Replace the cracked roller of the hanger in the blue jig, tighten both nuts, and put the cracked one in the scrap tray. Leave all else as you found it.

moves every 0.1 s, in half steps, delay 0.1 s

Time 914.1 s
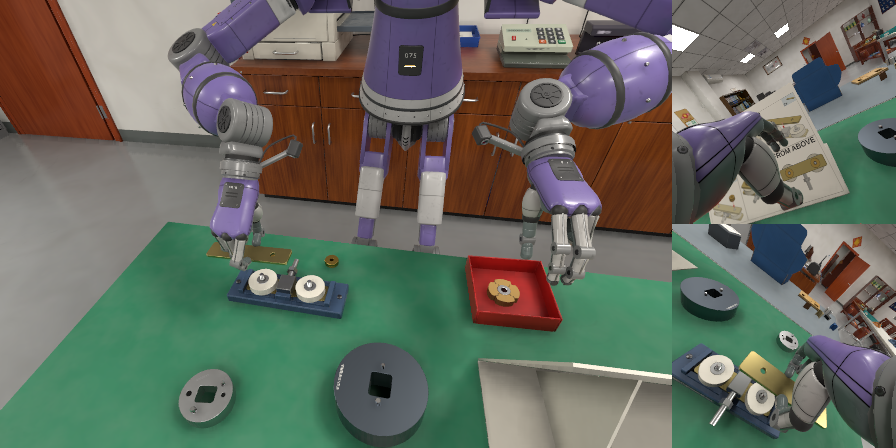C541 R458610359500600501479501402017t517524607i518567608m506545563r490543556e425554449 L564591334493591458498541591067t515494624i524413626m506413625r490460566e637536397

hold
hold
R524512496498500502500e510506488
R548524490498498504500
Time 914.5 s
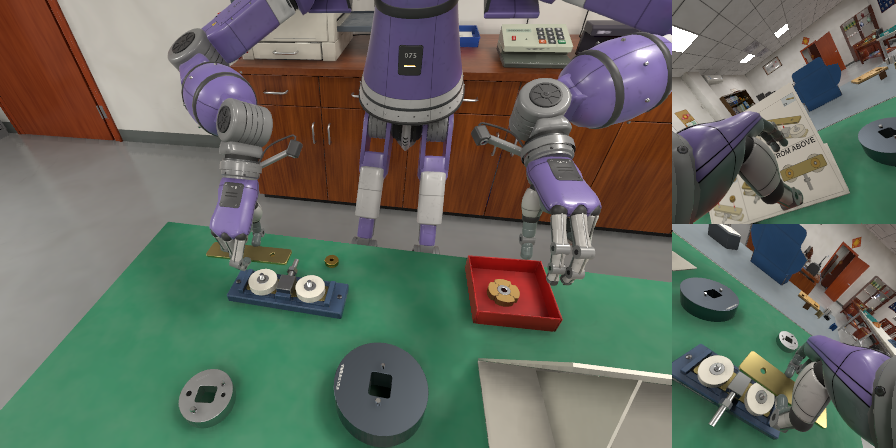C541 R458611359499600500479500402017t517524607i518567608m506545563r490543556e425555448 L564591334493591458498541591067t515494624i524413626m506413625r490460566e637536396

R566532486498496506500
R564534486498498506500
R548536490498498504500
R524536496
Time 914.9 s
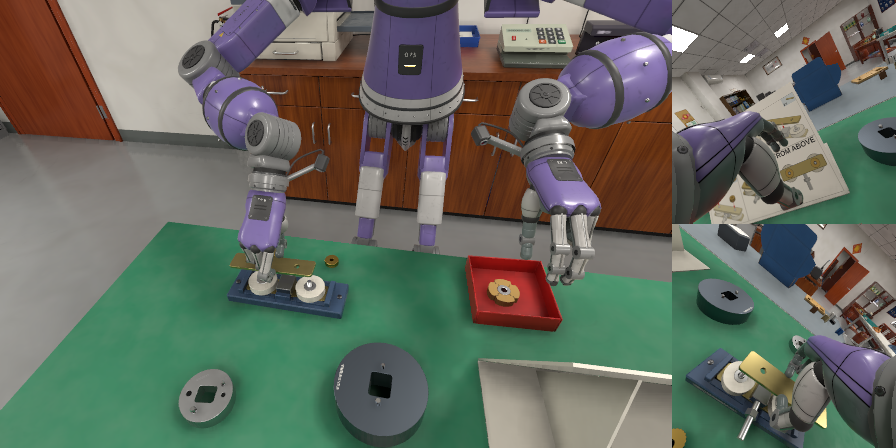C541 R471617356496600499481498402017t517524607i518567608m506545563r490543556e433562442 L564591334493591459498541591067t515494624i524413626m506413625r490460566e636535396

R506530500
R502522500498500500500
R500518500
R500514500
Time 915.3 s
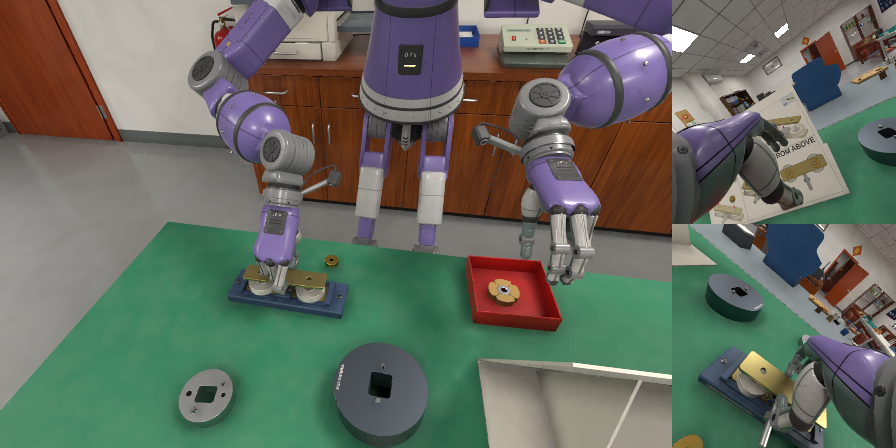C541 R472624356495600498481497402017t517524607i518567608m506545563r490543556e435564442 L564591334493591458498541591067t515494624i524413626m506413625r490460566e636535396

R500508500
hold
hold
R500500500t500505498i501494497
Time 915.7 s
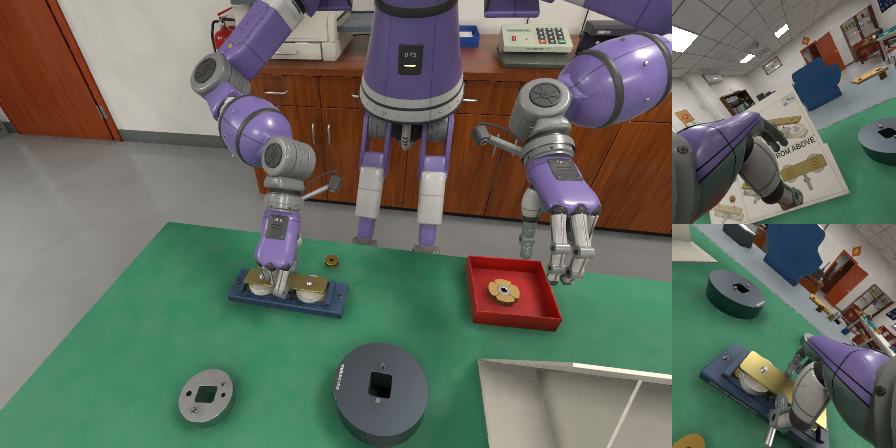C541 R472625356495600498481497402017t517524607i518567608m506545563r490543556e435565442 L564591334493591458498542591067t515494624i524413626m506413625r490460566e636535396

Rt500502499i500498499
Rt500499500i500501500
R500498500t500498500i500501500
Rt500497500i500502500
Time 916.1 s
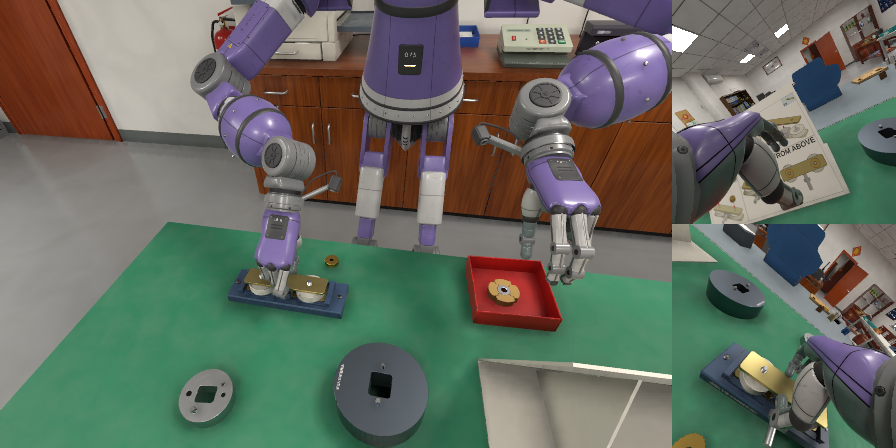C541 R472625356495600498481497402018t517524607i517569608m506545563r490543556e435565442 L564591334493591458498541591067t515494624i524413626m506413625r490460566e636535396

Rt500497500i500502500
Rt499495500i499506499m500499502r500499502
Ri499506499m500499505r500499505
Rm500500506r500497506
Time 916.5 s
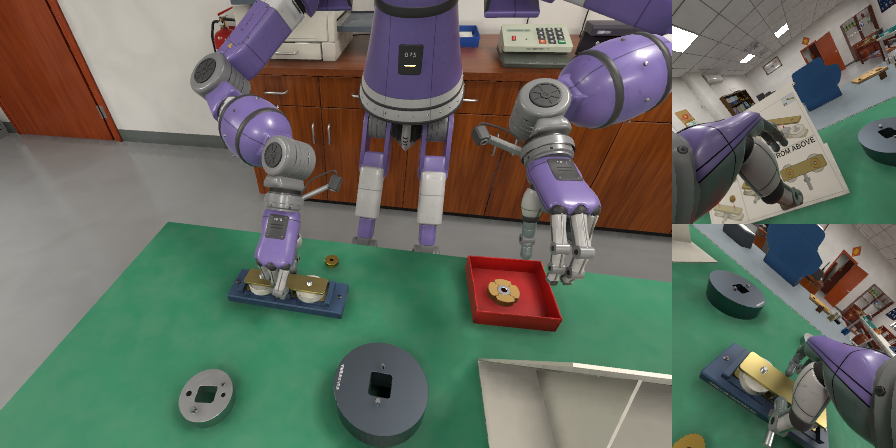C541 R472625356495600498481497402025t516519607i517573608m506545564r490542557e435565442 L564591334493591458498541591067t515494624i524413626m506413625r490460566e636535396

Rm500500506r500498506
Rm500500506r500499505
Rm500499505r500500504
hold
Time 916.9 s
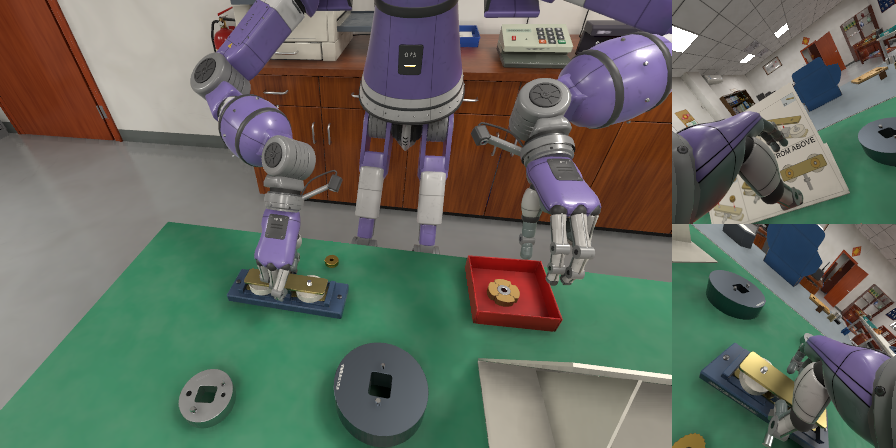C541 R472625356495600498481497402028t516517607i516576608m506544572r490540564e435565442 L564591334493591458498541591067t515494624i524413626m506413625r490460566e636535396

R500498500
R500494500
R500474500
R500450500e486478494
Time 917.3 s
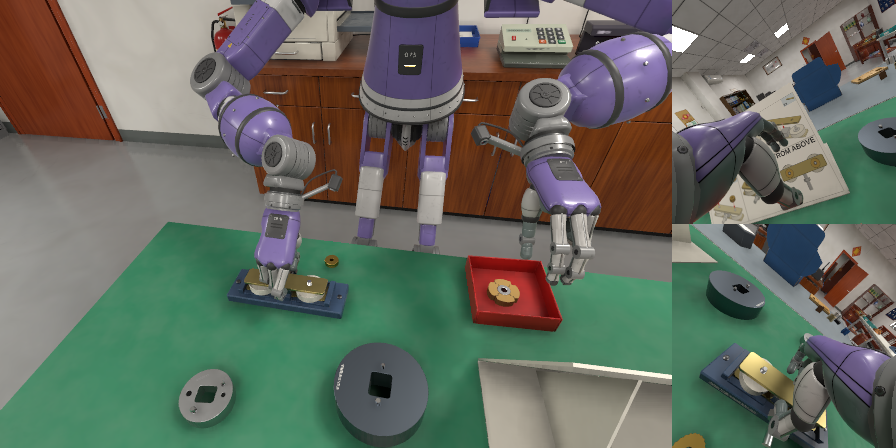C541 R472624356495600498481497402027t516517607i516576608m506543574r490540566e434564442 L564591334493591458498541591067t515494624i524413626m506413625r490460566e636535396

R506432506e482472492
R514430514
R530450528
R540472538
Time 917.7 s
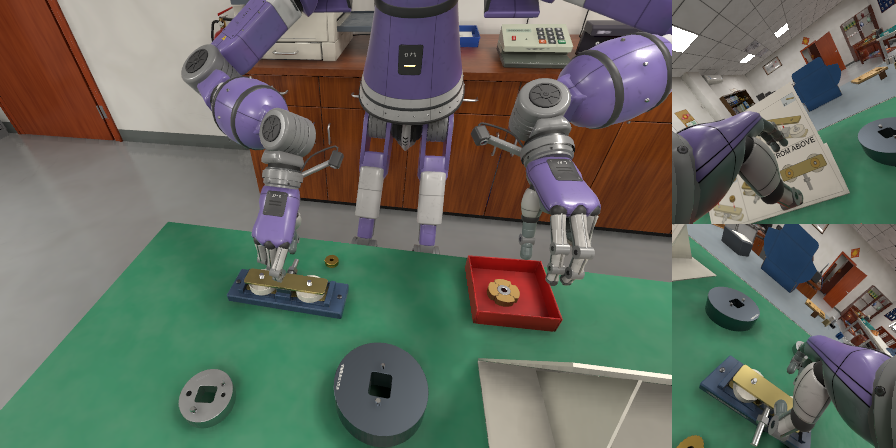C541 R474611358495600497481497402027t516517607i516576608m506543574r490540566e431560442 L564591334493591458498541591067t515494624i524413626m506413625r490460566e637535396

R530492528
R512498510
hold
R500500500
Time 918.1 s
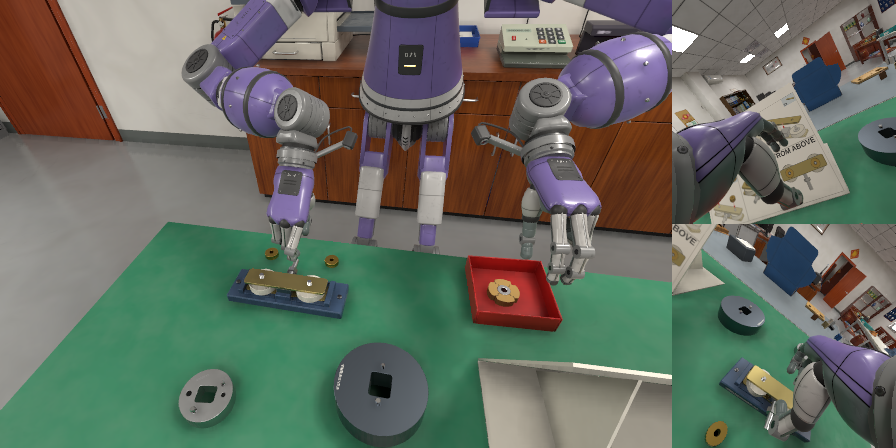C541 R479609363495600498481497402027t516517607i516576608m506543574r490540566e432561442 L564591334493591458498541591067t515494624i524413626m506413625r490460566e637535396

hold
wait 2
Rt501500501i500501502m500500501
Rt502496508i500507510m499501512
Rt502486515i502518516m499511532
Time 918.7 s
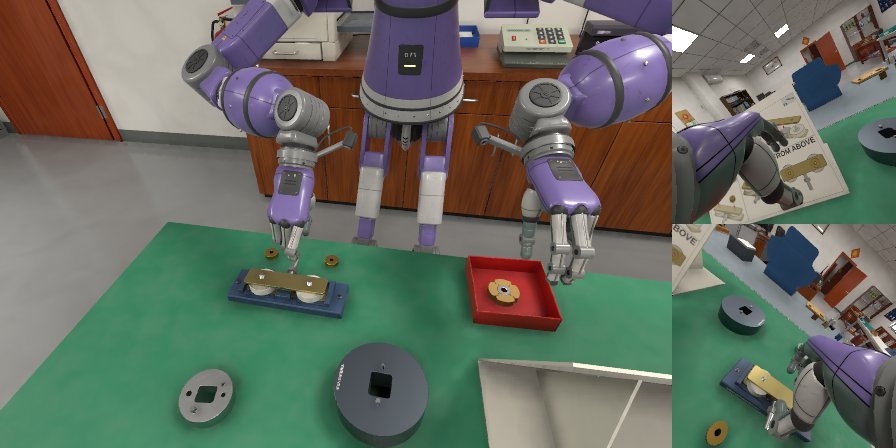C541 R479609363495600498481497402029t517516609i516579612m506543577r490540566e432561442 L564591334493591458498541591067t515494624i524413626m506413625r490460566e637535396

Rt502477515i505523514m499539547
Rt500477508i507519506m501559537
Ri504507501m501549517
Rt497493499i503503499m501527502
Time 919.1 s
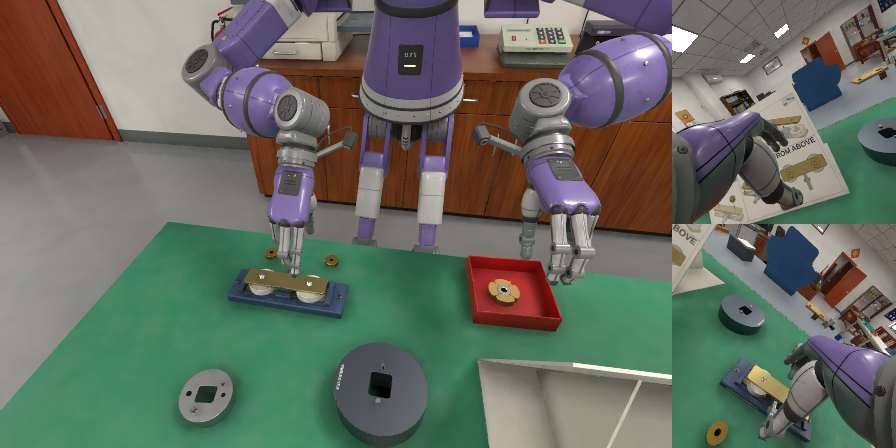C541 R479609363495600498481497402095t518491624i522604625m506598627r490540566e432560442 L564591334493591458498541591067t515494624i524413626m506413625r490460566e637535396

Rm501509499
hold
R502502502500492500500t499506501i500493501m500495499
R504502506502476500500t499511501i500487501m500488500
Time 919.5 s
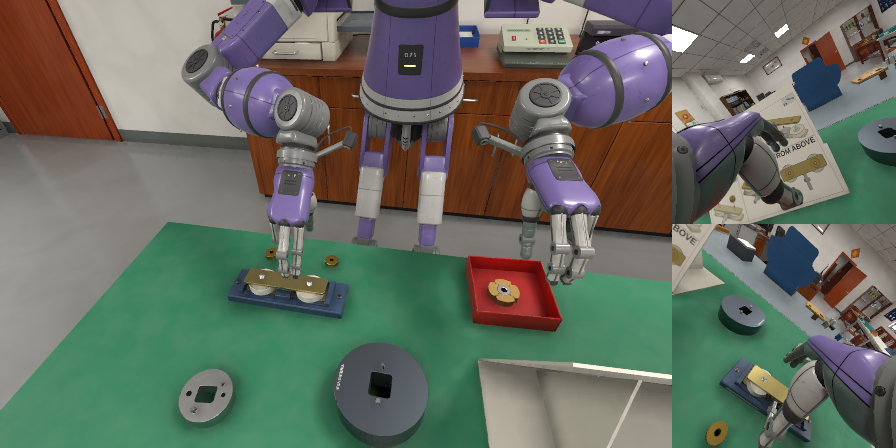C541 R479609363495600498483497401096t515490624i524603625m507605625r490540566e432560442 L564591334493591458498541591067t515494624i524413626m506413625r490460566e637535396

R508504510504458500500t500515501i500486501m500488500
R512504512504442500500t500512500i500489500m500488500
R516504514504430498500t500511500i500489500m500488500
R516504516504426498500t500512500i500490500m500488500e474458506
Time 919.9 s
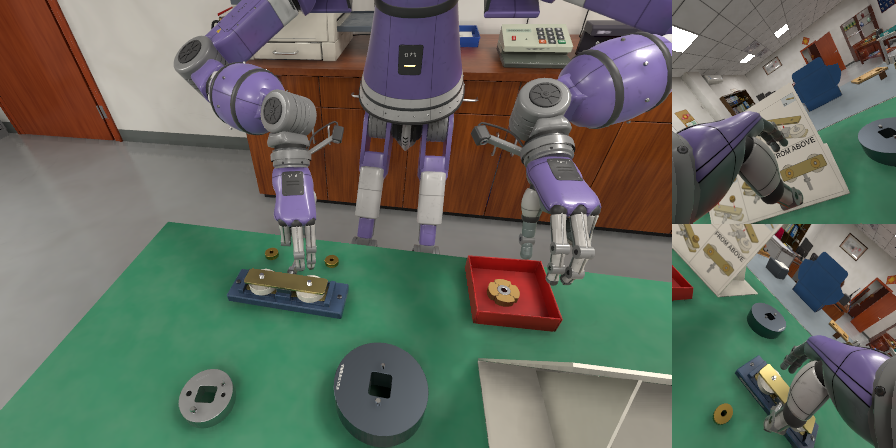C541 R482610366496600499522500403066t515506624i523586626m506588625r490540566e427555445 L564591334493591458498542591067t515494624i524413626m506413625r490460566e637535396

R514506516504426498500t500513500i500489500m500488500e478458496
R514506514504426496500t500511500i500494500m500489500
R516506514504424496500t500502500i500495500m500495500
R516504514502424496500t500502500i500496500m500496500
